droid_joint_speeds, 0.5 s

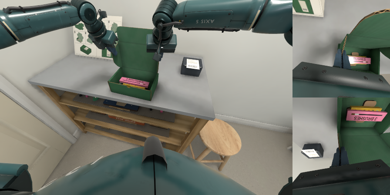R joints 113 14 -108 81 -93 69 67, 595 -28 189, 50 1 -86, -3 100 0, 2. L joints 106 37 -101 75 94 -64 18, 646 197 187, 46 -18 -87, -36 -93 0, 2. Torso joints 308. Base. Head 3 47. Camera 108 4 435, 68 4 -73, 5 -100 0

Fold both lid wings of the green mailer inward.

[0.12, -0.32, -0.26, 0.30, -0.49, 0.21, 1.33, 1.00, 0.02, 0.35, -0.17, 0.84, -0.96, 0.38, 1.26, 1.00, 0.000, 0.000, 0.000, 0.000, 0.00, 0.00]
